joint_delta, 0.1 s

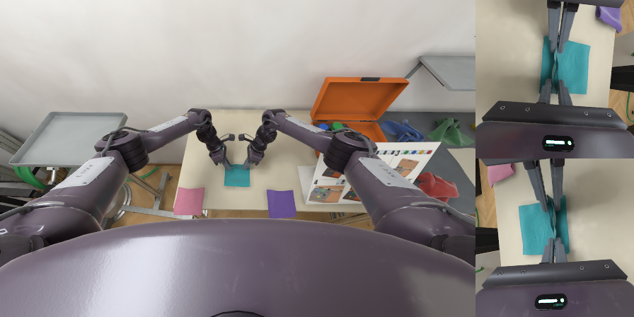R joints 60 14 -85 47 -72 11 33, 476 -35 24, -31 41 -86, 94 -1 -34, 3. L joints 60 15 -86 48 -72 12 32, 475 45 25, -31 -41 -86, -94 1 34, 13. Torso joints 834. Base. Head 0 60. Camera 124 0 727, 49 0 -87, 0 -100 0

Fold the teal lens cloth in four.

R500501501502499500501510 L503496499493494505499515 B500500500
